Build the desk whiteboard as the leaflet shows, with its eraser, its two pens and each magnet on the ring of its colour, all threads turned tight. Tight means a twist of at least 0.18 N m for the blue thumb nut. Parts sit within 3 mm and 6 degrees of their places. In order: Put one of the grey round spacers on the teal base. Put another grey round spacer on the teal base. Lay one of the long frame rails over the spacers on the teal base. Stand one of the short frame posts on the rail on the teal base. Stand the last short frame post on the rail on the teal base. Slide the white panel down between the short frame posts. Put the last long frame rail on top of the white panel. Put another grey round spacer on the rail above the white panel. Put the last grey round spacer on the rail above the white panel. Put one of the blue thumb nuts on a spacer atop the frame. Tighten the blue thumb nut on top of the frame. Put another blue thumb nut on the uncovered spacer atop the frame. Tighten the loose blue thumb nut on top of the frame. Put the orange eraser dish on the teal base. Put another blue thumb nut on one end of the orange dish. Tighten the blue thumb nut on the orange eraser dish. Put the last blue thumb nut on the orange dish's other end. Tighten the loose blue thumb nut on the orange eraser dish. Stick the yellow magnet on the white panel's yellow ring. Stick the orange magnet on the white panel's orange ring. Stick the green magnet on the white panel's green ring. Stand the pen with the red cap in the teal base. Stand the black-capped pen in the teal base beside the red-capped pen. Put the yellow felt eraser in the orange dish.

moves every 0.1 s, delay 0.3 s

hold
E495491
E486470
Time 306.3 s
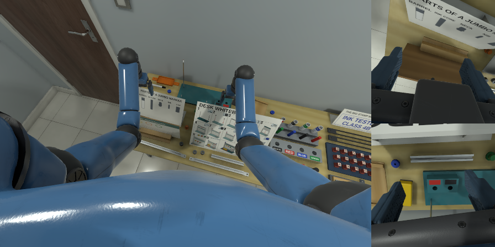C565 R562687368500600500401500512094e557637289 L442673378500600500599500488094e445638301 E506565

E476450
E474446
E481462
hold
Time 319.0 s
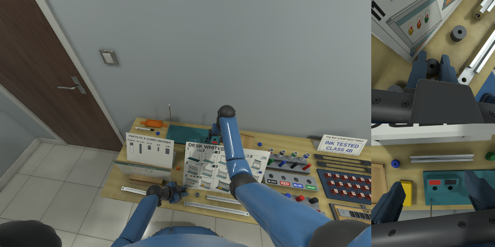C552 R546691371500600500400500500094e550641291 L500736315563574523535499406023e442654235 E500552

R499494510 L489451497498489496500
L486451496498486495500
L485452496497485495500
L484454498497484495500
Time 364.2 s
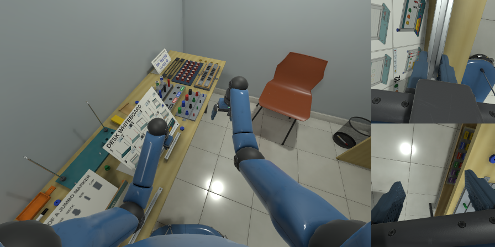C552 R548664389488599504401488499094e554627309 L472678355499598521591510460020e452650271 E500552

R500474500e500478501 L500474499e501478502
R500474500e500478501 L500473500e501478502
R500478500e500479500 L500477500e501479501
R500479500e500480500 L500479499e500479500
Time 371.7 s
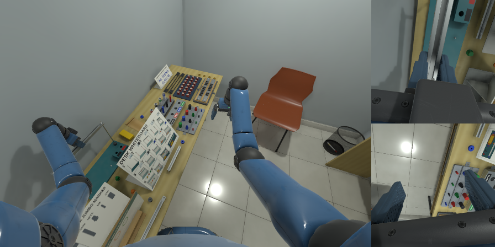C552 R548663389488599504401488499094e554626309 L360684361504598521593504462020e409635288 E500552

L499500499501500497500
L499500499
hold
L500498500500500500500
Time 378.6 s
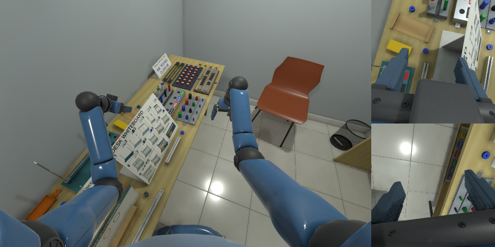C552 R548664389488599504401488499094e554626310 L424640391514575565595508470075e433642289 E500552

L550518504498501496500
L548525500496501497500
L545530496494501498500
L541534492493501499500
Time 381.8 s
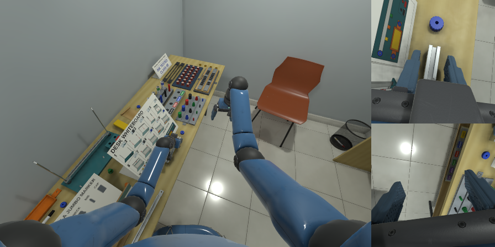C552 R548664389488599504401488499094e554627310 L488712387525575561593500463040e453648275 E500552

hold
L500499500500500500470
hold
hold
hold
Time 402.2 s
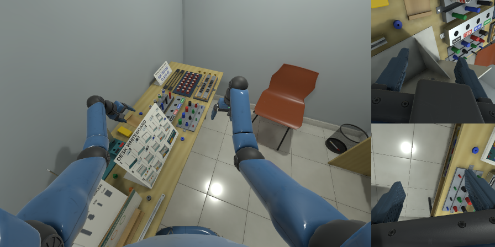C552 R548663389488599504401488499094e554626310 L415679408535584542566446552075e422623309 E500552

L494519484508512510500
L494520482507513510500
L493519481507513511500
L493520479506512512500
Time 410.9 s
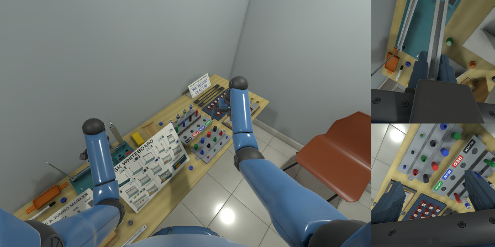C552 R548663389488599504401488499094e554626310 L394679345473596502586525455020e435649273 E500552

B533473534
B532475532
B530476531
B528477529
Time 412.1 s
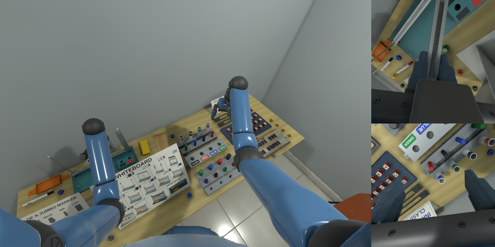C552 R548664389488599504401488499094e554626308 L394679345473596502586525455020e434649272 E500552

B507494508
B505496505
hold
hold
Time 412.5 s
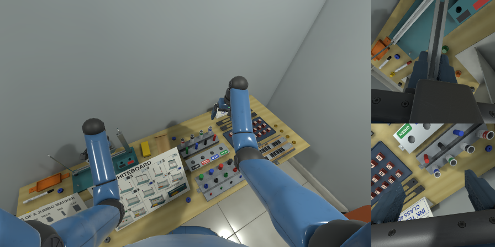C552 R548663389488599504401488499094e554626309 L394679345473596502586525455020e435649272 E500552

hold
L492499492497501503500
L483498485493501507500
L475496482490502510500
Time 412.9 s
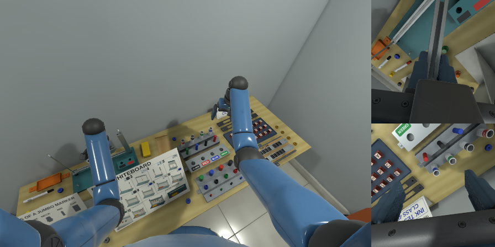C552 R548663389488599504401488499094e554626309 L394679345473596502586525455020e435649273 E500552

L469492483489504511500
L465486486488506511500
L462481488487507511500
L461477489487507510500
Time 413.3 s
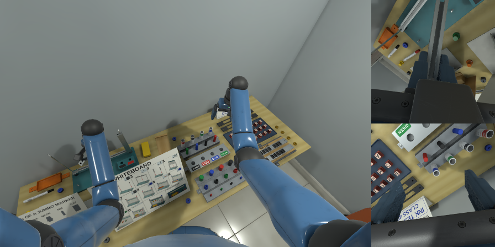C552 R548663389488599504401488499094e554626310 L387679340465593494583528451020e434649273 E500552

L462473490486506509500
L464470491485506508500
L467469491485505507500
L470466492484505506500
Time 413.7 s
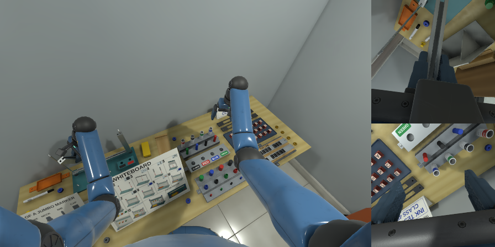C552 R548663389488599504401488499094e554626310 L369670334448583479571529436020e431647276 E500552

L473464493484505505500
L475463497484504503500
L477464501486504502500
L478468505489504501500
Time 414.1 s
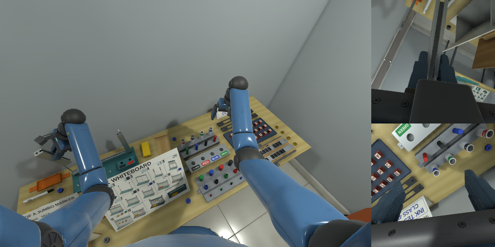C552 R548663389488599504401488499094e554626309 L354656330438570465563519425020e426643283 E500552

L479475507492504499500
L482482506495504497500
L486488505498503497500
L492493502
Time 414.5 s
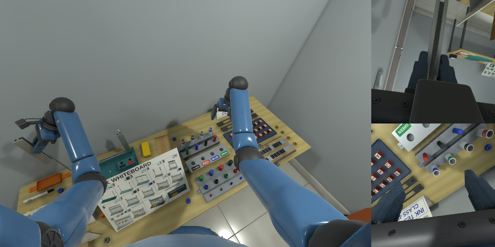C552 R548663389488599504401488499094e554626309 L344642331434562456558505419020e419637291 E500552

L498497500500501500500
hold
hold
hold
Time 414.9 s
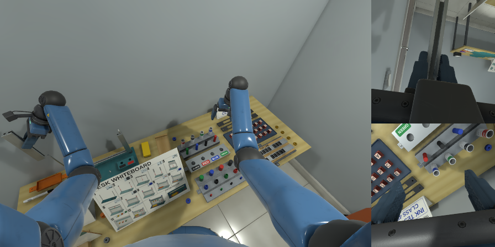C552 R548663389488599504401488499094e554626309 L339637333435563457556500417020e415632295 E500552

hold
L498501510501504499500
L496504519501508498500
L497507518501508498500
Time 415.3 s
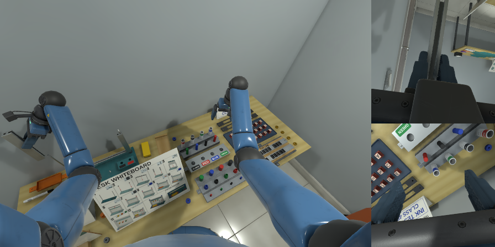C552 R548663389488599504401488499094e554626309 L339637333435562457555500417020e415632295 E500552

L498511513501506498500
L499512507501503499500
L500512503
L501507500
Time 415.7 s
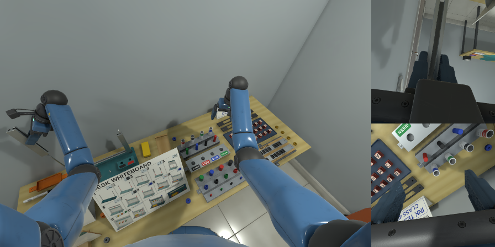C552 R548663389488599504401488499094e554626309 L338640340433565464547500412020e415631297 E500552

hold
hold
hold
hold
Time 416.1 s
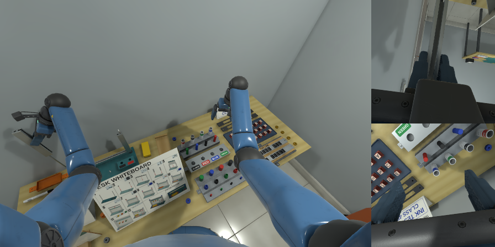C552 R548663389488599504401488499094e554626310 L337645341433566466545500411020e415632296 E500552

L501500499
L502501499501500501500
L503502499501500502500
L504503498501500503500
L504503498
L503503499501500501500
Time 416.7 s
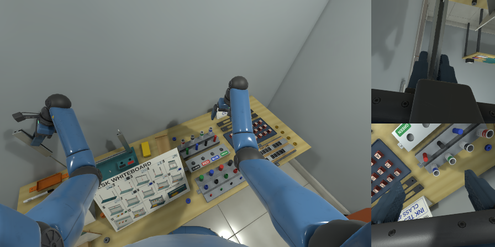C552 R548663389488599504401488499094e554626309 L338645341432565466545501411020e416633295 E500552

L502505500
L502506500
L501505500
L501504500499500498500
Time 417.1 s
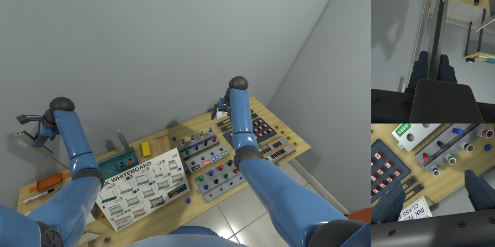C552 R548663389488599504401488499094e554626310 L339647341430563467545504411020e417635294 E500552

L499503501499500497500
L498502501499500497500
L498501501499500497500
L498500500500500498500
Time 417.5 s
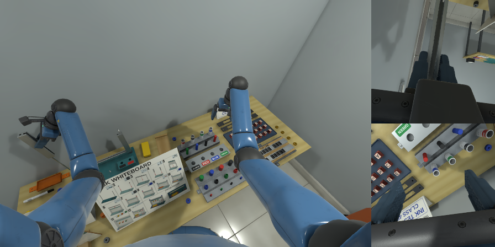C552 R548663389488599504401488499094e554626310 L339649341430563467545503411020e418635293 E500552

L499499500
hold
L500498500500500500500
hold
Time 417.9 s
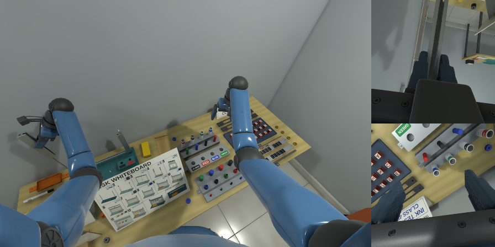C552 R548663389488599504401488499094e554626309 L337650341433566466545500411020e416633294 E500552

L501504500
L501516500
L501527500
L500534500
L500538499
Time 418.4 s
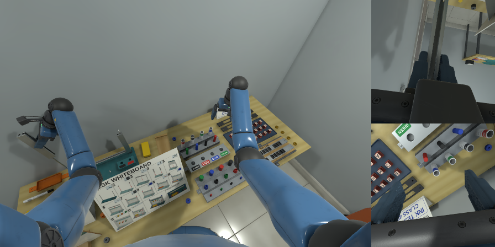C552 R548663389488599504401488499094e554626310 L337651341433566466545500411020e416633295 E500552

L500539499
L500539500
L501539500
L501538500
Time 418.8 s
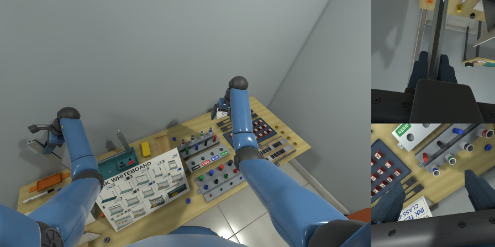C552 R548663389488599504401488499094e554626310 L337665341433566466545500411020e417635292 E500552

L501538500
L500536500
L500532500
L500525500
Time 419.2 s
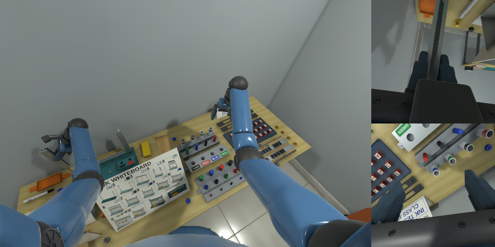C552 R548663389488599504401488499094e554626310 L337681341433566466545500411020e417635293 E500552

L501518500
L501512500
hold
hold
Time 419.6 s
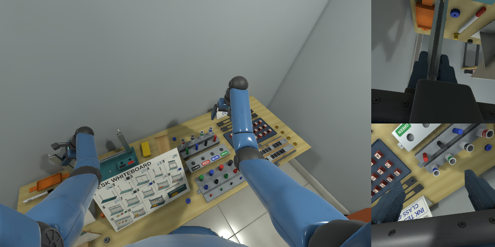C552 R548663389488599504401488499094e554626309 L337697341433566466545500411020e415632296 E500552

hold
hold
hold
L500500500500500500510
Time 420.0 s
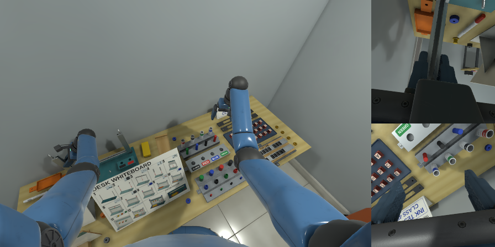C552 R548663389488599504401488499094e554626309 L337701341433566466545500411020e414630298 E500552

L500500500500500500508
hold
hold
hold
hold
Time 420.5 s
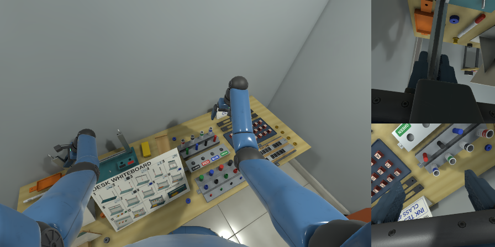C552 R548663389488599504401488499094e554626309 L337701341433566466545500411020e414630298 E500552

hold
hold
hold
hold
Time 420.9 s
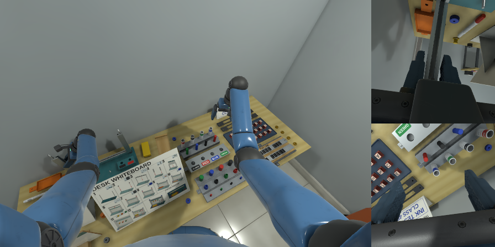C552 R548663389488599504401488499094e554626310 L337701341433566466545500411028e413630298 E500552

R489502495501504499500 L509490504
R477504489502509497500 L519481509
R473504486502511497500 L526475512
R475503486502510497500 L530472513
R480503487502508498500 L531474513502502502500
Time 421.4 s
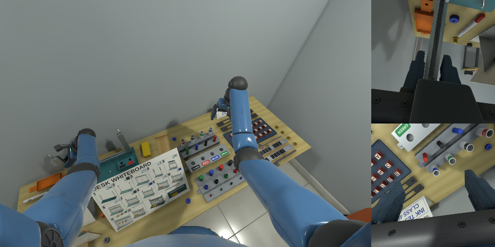C552 R546664388488599505401488501094e553627308 L339700342433566466545500411028e415631297 E500552

R485502490502507499500 L531478513505503505500
R492501494 L528482511507503507500
L525485509509504509500
R500500500500500500500 L523488507511505510500
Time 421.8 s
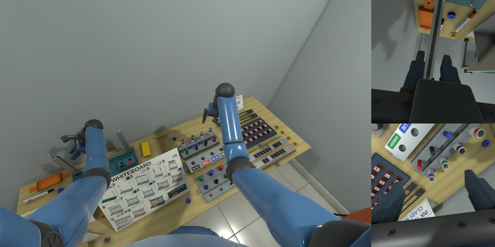C552 R536665382494599509402492516094e547633302 L351688348432566468544502410028e423636294 E500552

L522488506512505511500
L520487504512505510500
L519487502511505509500
L518487501510504507500
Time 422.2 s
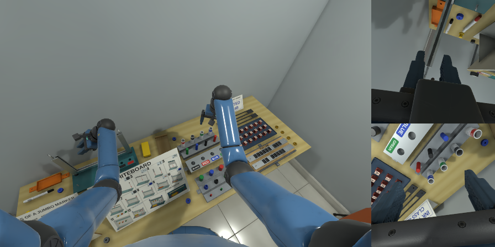C552 R533666381495599511402493519094e546635300 L363682352422560482537520409028e432643286 E500552

L516487500508503506500
L513488499506503505500
L512491499505502503500
L506494499503501502500
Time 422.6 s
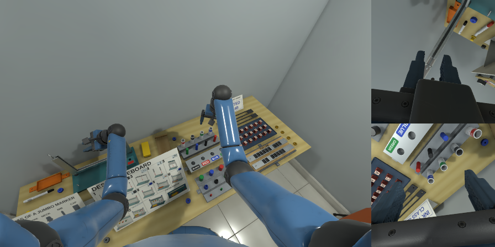C552 R533666381495599511402493519094e546635300 L372676353414551497526540412028e438648277 E500552

L502498499
hold
hold
B500500501
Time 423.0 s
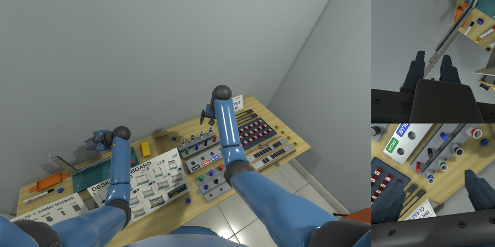C552 R533666381495599511402493519094e546635300 L376672353411546503522547415028e441650272 E500552

B500500505
B501500514
B501500525
B500500535
B500501544
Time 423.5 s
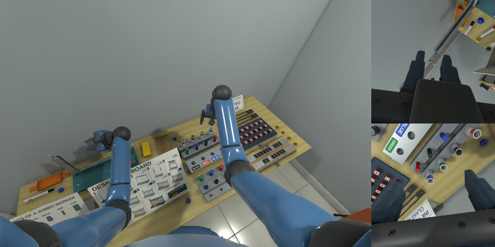C552 R533666381494599511402493519094e546635300 L377672353411546504521548415028e441650272 E500552

B501501552
B501501559
B500501565
B500501571
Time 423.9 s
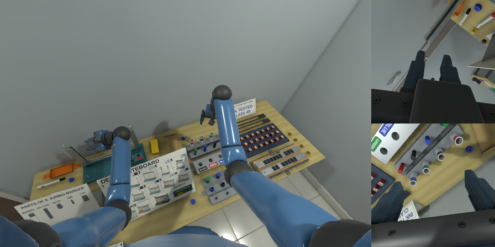C552 R533666381494599511402492519094e545635300 L376672353411546504521547415028e440650272 E500552

B501501575
B501501577
B501501578
B501501579
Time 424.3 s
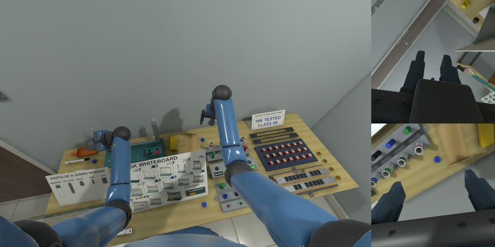C552 R533666381494599511402493519094e546635300 L376672353411546504521547415028e441650272 E500552

B501502578
B501502574
B501501569
B501500564
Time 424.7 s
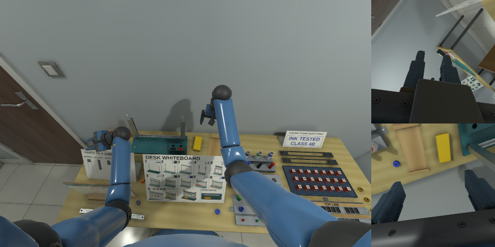C552 R533666381495599510402493519094e546634300 L377672353411546504521547415028e441650272 E500552

B500501559
B500501551
B501501542
B501500533
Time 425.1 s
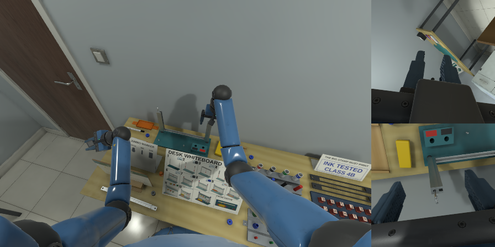C552 R534666381495599510402493519094e544634301 L377672353411546504521547415028e440650270 E500552

B500500524
B500500514
hold
hold
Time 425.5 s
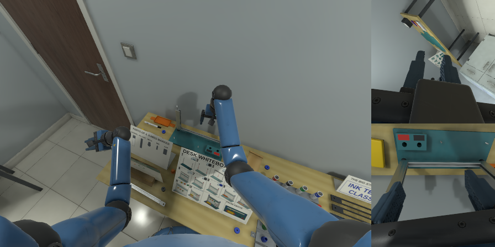C552 R534666381495599511402493519094e546635300 L377672353411546504521548415028e441650272 E500552

hold
hold
hold
R490500496499505502500 L500508493502503499500
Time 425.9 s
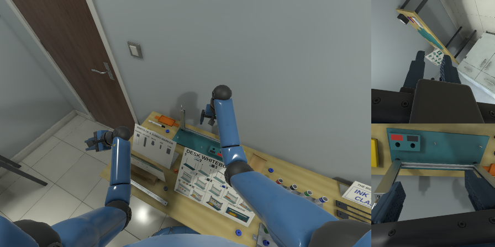C552 R533666381495599511402493519094e546635300 L377672353411546504521548415028e441650272 E500552

R480501492498510503481 L500516485504507499500
R471499489497513504500 L502521477506510498500
R464496487497516505500 L505521473508511497500
R458494486498518506500 L507517472508510497500
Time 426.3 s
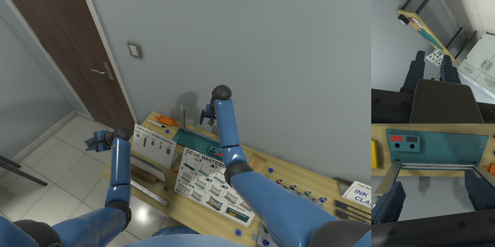C552 R532666380494599510403491522094e545635300 L377673352412546506520548415028e441651269 E500552

R455493485499518506500 L509513475508510498500
R453493484498517506500 L509509478507508498500
R453494482497517506500 L509506481506507498500
R454496478497518507500 L508504485505506498500
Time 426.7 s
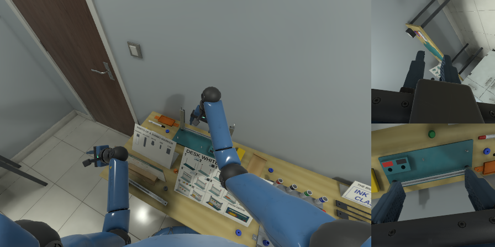C552 R517665376489599509412486545094e540636298 L379682341416548524509557418028e444654249 E500552

R455497475497518507500 L506502489504504498500
R458499473495517506500 L504500493
R461500472494517506500
R465502471494517506500
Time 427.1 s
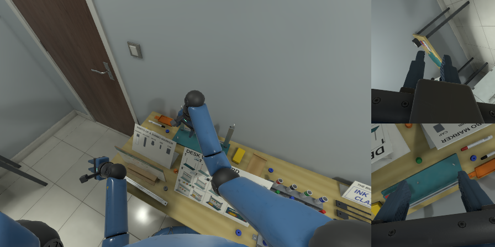C552 R496662367482598509428481567075e533637294 L382685333421548538502564423028e448653233 E500552

R468504470493517505500 L499500501500500500500
R471504469492517504500
R473504468492517503500 L500500500
R472503468492516502500
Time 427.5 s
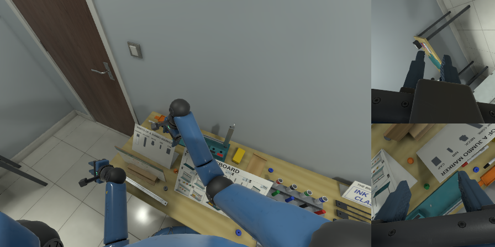C552 R478662355476597507450481585075e528639288 L384685331422548540502566425028e449653230 E500552

R472502468492515502500
R473501470493512502500
R475500473494509501500
R480498479495506501500
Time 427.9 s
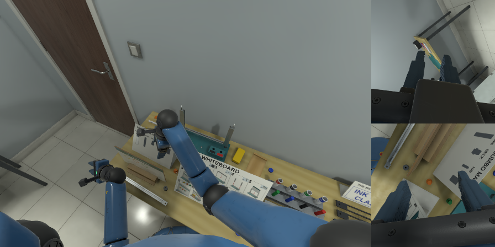C552 R465664341473596503474490596075e525641282 L383685331422548540502566425028e448653230 E500552

R485498484497503501500
R492499491
hold
hold
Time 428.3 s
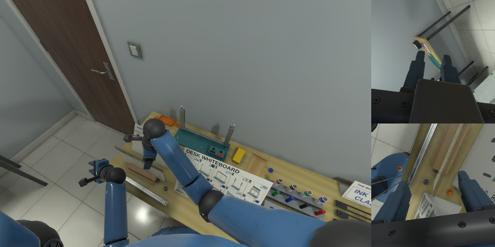C552 R455664330471596498489499599075e521642278 L383685331422548540502566425028e449653230 E500552

hold
hold
R494506506499505500465
R487514512499511499500
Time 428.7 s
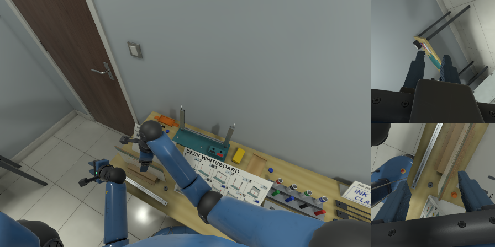C552 R453664327470595497490500599075e520642277 L383685331422548540502566425028e448653230 E500552

R483520517500515498500
R481523521500517498500
R480523522500518499500
R480523521500519499500
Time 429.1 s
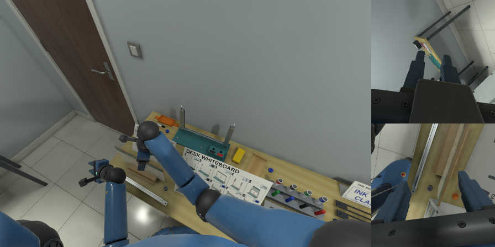C552 R449668331471596499501501600075e519641278 L383685331422548540502566425028e448653230 E500552

R482522519501517499500
R484520517501515499500
R487518514500513499500
R491518510500510499500
